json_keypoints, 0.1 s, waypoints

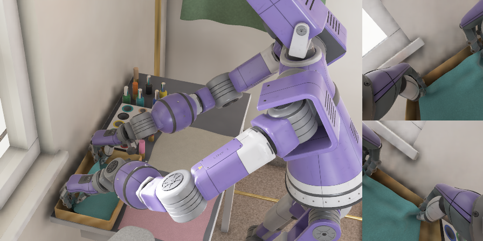R 603 32 36, 22 0 -98, 98 0 22, 0, tips 16 38 126, 23 51 126, 4 52 126, -13 47 122. L 599 215 36, 22 0 -98, -98 0 -22, 0, tips 15 -49 122, 21 -62 125, 4 -66 125, -12 -61 122. Base. Camera 66 1254 1281, 17 -76 -63, -97 -25 4
{"right": {"points": [577.0, 32.3, 153.2, 593.7, 31.9, 34.0, 613.2, 31.9, 38.4], "thumb": [16.4, 37.8, 125.7], "index": [22.7, 51.2, 126.0], "middle": [4.2, 52.2, 126.3], "ring": [-12.8, 47.3, 121.9]}, "left": {"points": [572.5, 215.2, 152.7, 589.2, 215.0, 33.4, 608.7, 215.0, 37.8], "thumb": [14.6, -49.1, 121.7], "index": [21.3, -61.9, 124.8], "middle": [3.8, -66.1, 124.6], "ring": [-12.5, -61.4, 121.8]}, "base": [0.0, 0.0, 0.000]}

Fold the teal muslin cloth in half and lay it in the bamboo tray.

{"right": {"points": [584.8, 32.0, 143.9, 601.4, 31.8, 24.6, 621.5, 31.7, 29.2], "thumb": [16.5, 59.5, 117.5], "index": [20.1, 39.1, 121.4], "middle": [4.7, 44.4, 122.3], "ring": [-12.8, 48.0, 121.9]}, "left": {"points": [580.3, 215.7, 143.5, 597.3, 215.6, 24.3, 616.8, 215.5, 28.8], "thumb": [17.1, -57.3, 118.3], "index": [20.6, -53.9, 122.2], "middle": [4.1, -64.5, 123.2], "ring": [-12.5, -62.2, 121.8]}, "base": [0.1, -0.1, 0.000]}
